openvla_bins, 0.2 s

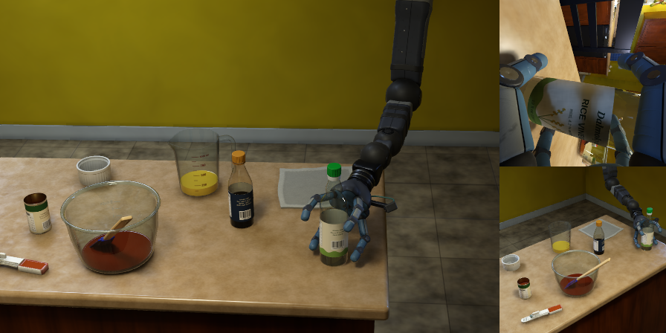R 177 151 1814, -47 69 -55, -76 -63 -15, 125, tips 0 -71 147, 70 0 146, 0 70 147, -70 0 147. Camera 1998, -4 -88 -48

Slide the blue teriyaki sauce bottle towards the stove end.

132 122 134 128 128 128 212 128 128 128 128 128 128 128 128 128 128 128 128
